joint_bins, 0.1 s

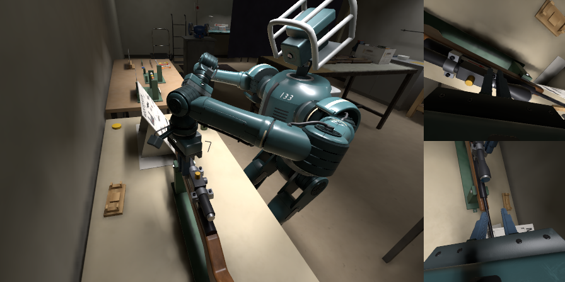R joints 86 46 -62 125 -103 73 -20, 448 -64 297, 51 51 -69, 81 -2 59, 30. L joints 108 35 -96 82 -76 95 61, 523 186 233, 0 -1 -100, 24 -97 1, 9. Torso joints 333. Base. Camera 622 625 629, -31 -77 -55, -94 33 7

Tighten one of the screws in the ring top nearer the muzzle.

128 128 128 128 128 128 128 70 126 128 131 127 127 129 98 0 128 128 128 128
